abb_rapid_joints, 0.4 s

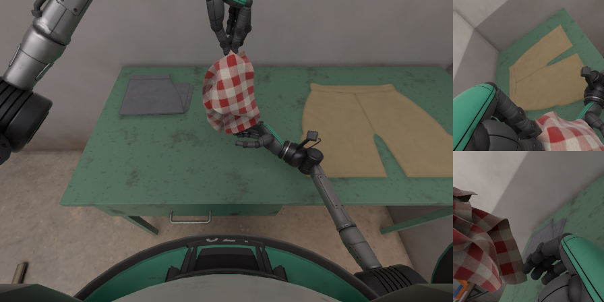R joints 2 12 -10 81 112 -53 -13, 442 -35 948, -12 99 3, 99 12 0, 40, tips 15 19 124, 21 74 126, 4 75 125, -12 75 122, -27 77 109. L joints 69 25 -47 94 85 -84 -20, 470 -11 1203, 1 -8 -100, -20 98 -8, 0, tips 14 -37 126, 21 -50 126, 4 -51 126, -12 -47 122, -27 -49 109. Torso joints 379. Base. Head 0 56. Camera 79 0 1424, 54 0 -84, 0 -100 0
T_ROB_R: MoveAbsJ [1.6,11.9,-9.7,80.7,111.5,-53.5,-13.1], vmax, fine, tool0;
T_ROB_R: g_MoveTo 40.2;
T_ROB_R: Set_thumb [15.0,19.3,124.2];
T_ROB_R: Set_index [21.2,74.3,125.6];
T_ROB_R: Set_middle [4.3,74.8,125.2];
T_ROB_R: Set_ring [-12.5,75.0,121.9];
T_ROB_R: Set_little [-27.5,76.7,109.2];
T_ROB_L: MoveAbsJ [69.1,24.6,-46.5,93.6,84.6,-84.1,-19.7], vmax, fine, tool0;
T_ROB_L: g_MoveTo 0.0;
T_ROB_L: Set_thumb [14.4,-36.9,125.9];
T_ROB_L: Set_index [21.2,-50.5,125.6];
T_ROB_L: Set_middle [4.5,-50.8,126.2];
T_ROB_L: Set_ring [-12.4,-46.9,122.0];
T_ROB_L: Set_little [-27.1,-49.2,109.4];
Set_torso [379.2];
Set_base [0.0,0.0,0.0];
Set_head [0.0,56.1];

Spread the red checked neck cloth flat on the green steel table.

T_ROB_R: MoveAbsJ [0.8,13.1,-12.2,85.9,111.0,-49.4,-9.4], vmax, fine, tool0;
T_ROB_R: g_MoveTo 40.6;
T_ROB_R: Set_thumb [15.1,19.0,124.3];
T_ROB_R: Set_index [21.2,74.1,125.5];
T_ROB_R: Set_middle [4.3,74.3,125.3];
T_ROB_R: Set_ring [-12.5,75.1,121.9];
T_ROB_R: Set_little [-27.3,76.6,109.6];
T_ROB_L: MoveAbsJ [69.0,24.7,-46.5,93.6,84.6,-84.0,-19.8], vmax, fine, tool0;
T_ROB_L: Set_thumb [17.4,-61.7,116.9];
T_ROB_L: Set_index [20.0,-40.7,121.4];
T_ROB_L: Set_middle [4.4,-44.4,123.2];
T_ROB_L: Set_ring [-12.4,-46.7,121.9];
T_ROB_L: Set_little [-27.0,-49.1,109.4];
Set_base [0.1,-0.2,0.0];
Set_head [-0.1,55.9];
